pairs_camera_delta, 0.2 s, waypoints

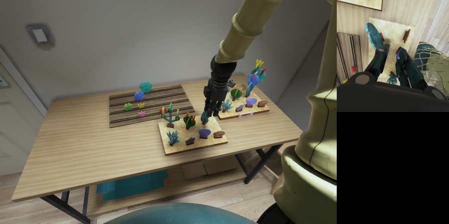R 196 -8 744, 1 70 72, 12 71 -69, 27. Base. Camera 701, 0 -70 -71

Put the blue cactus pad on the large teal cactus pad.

position x=-45 y=-23 z=+22 rotation rx=-0.3 ry=-1.0 rz=-0.4 grip=+2 | base forward=+0 left=+0 turn_left=+0.0
